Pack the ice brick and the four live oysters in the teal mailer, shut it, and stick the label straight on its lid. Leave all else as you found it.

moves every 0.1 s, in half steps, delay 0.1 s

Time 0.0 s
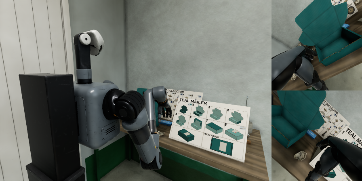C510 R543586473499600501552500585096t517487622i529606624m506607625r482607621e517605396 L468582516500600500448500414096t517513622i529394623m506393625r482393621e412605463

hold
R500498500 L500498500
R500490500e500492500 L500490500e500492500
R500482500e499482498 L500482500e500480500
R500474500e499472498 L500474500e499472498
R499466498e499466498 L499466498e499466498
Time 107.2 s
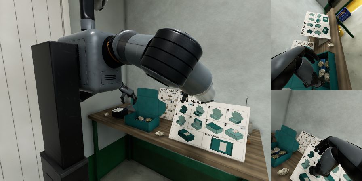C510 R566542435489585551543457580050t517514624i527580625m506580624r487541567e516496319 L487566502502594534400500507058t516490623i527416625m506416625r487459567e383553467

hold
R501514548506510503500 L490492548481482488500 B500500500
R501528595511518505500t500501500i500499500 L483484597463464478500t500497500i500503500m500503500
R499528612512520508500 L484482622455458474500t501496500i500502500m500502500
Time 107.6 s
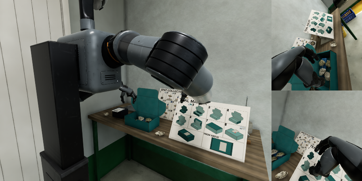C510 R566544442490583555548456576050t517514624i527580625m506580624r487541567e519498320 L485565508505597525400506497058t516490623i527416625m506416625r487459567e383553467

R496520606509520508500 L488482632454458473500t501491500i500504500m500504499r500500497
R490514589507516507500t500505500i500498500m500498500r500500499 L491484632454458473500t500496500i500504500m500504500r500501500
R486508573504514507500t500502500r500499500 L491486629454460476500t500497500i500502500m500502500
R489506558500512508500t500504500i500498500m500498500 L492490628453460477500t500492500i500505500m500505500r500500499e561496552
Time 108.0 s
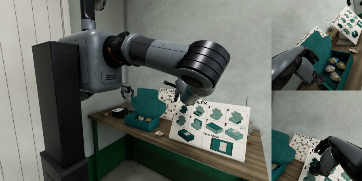C510 R564548464492579561559455566046t517516624i526578625m506579624r487541566e538500332 L484561536522597493409518462047t517484623i527420625m506420624r487460566e392554472

R491506550496508507500t500509498i500495499m500495499r500500497 L493500626453460477500t500497500m500504500r500499501
R494508547493506507500t500501500i500499500m500499500r500501500 L493514626453460477500t500497500i500505500m500505500
R496512545492506509500t500505500i500497500m500497500r500501499 L492524622453460480500t500501500i500501500m500501500r500500501
R494514544489504509500t500497501i500500501m500499501r500500502 L490534612456462483500t500494499i500503499m500503499r500500499
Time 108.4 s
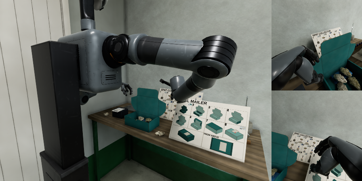C510 R562550476490580559566461564038t517521623i526575624m506576624r487540565e551495345 L483562563544584468428511431038t517480623i526425625m506425624r487459567e404552485

R495514543485502507500t500499500i500498500 L491538596464468485500t499500500i500501500m500501500r500501500
R498516545482500508500m500499500 L494526555480480492500t500493499i500504499m500504499r500500499
R499518551480500509500e533500567 L498510517t500503501i500501501m500501501r500500501
R499518557480500509500i500499500m500499500e530506573 L500502500501498501500t500497500i500501500m500501500r500500499
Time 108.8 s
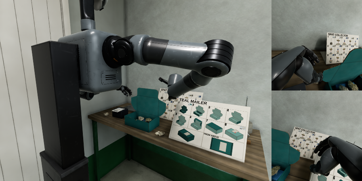C510 R561554486485586549569474568038t517520623i526574625m506574625r487540567e559495357 L482567580558570459443499418032t517476623i526427624m506428624r487460566e411547496

R499518565482498508500t500501500m500499500e528508581 Lt500504501i500499501m500499501r500500501
R499522582480498509500e524516600 L499502499
R500524599478498509500e519520617
R499526609476498508500e511514628
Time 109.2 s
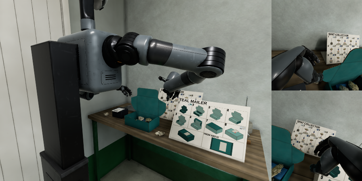C510 R560559502478591535569489572036t517521623i526573625m506573625r487540567e565497376 L482567579558571460443500418035t517479624i526427625m506427625r487460567e411547495

R500522602479498505500e499508623
R500510561489498503500e495504575
R500502517e498500523
R501498496
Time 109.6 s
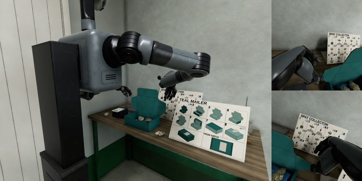C510 R560564519474594522567501574036t517521623i526573625m506573625r487540567e566499400 L482568580558571460443499418036t517479624i526427625m506427625r487460567e411547495

hold
hold
hold
R499500504 L499502504
